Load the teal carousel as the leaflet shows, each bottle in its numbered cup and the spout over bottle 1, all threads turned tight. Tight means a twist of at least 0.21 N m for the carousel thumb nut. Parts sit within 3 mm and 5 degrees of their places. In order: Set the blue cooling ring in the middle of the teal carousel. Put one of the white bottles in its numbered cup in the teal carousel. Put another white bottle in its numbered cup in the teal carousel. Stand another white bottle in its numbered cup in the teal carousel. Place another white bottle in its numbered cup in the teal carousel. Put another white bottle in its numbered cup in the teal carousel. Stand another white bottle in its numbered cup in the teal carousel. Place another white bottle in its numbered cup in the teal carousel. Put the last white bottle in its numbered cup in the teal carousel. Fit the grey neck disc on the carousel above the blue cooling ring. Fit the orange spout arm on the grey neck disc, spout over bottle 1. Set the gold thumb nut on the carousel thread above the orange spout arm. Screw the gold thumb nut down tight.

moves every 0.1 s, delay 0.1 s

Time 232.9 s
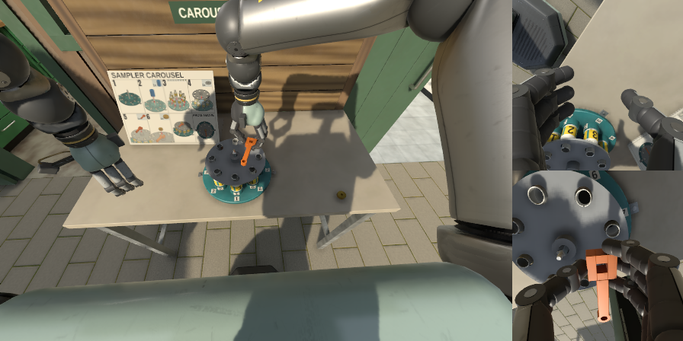C555 R492601349503600499598497482026t500482644i523514645m500526647r477517645e555510313 L410600313500600500441500580052t500536645i523466647m500466646r477466646e364519257

R464505502500484500500
R480516501500488501500
R494518500501492501500
R502511499501496501500
R502503498m500477492
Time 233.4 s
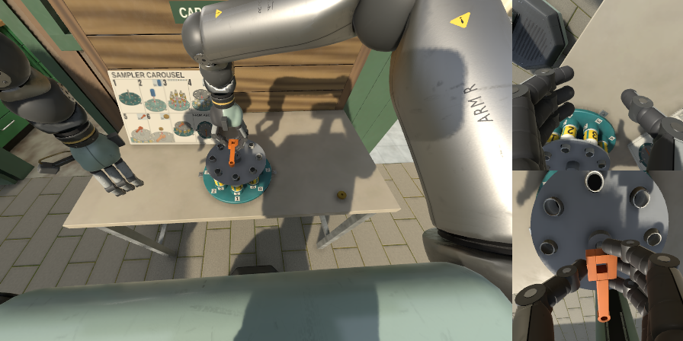C555 R479606350503600500600497505026t500482644i523514645m500526647r477517645e540512312 L410600313500600500441500580052t500536645i523466647m500466646r477466646e365519257

hold
hold
hold
hold
R503499499
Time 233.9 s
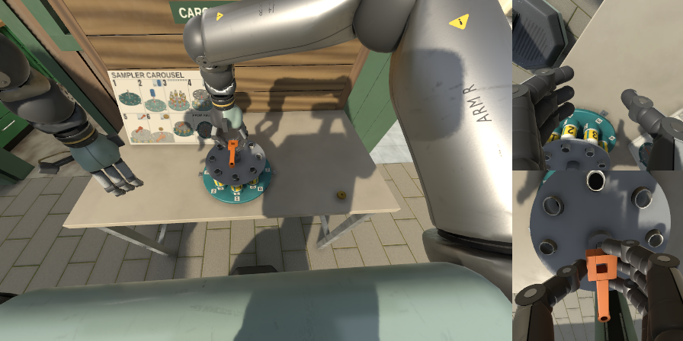C555 R479606350503600500600497506026t500482644i523514645m500525647r477517645e540512312 L410600313500600500441500580052t500536645i523466647m500466646r477466646e365519257

R504499499
hold
hold
hold
R500504498500498497500
R499509497499496495500
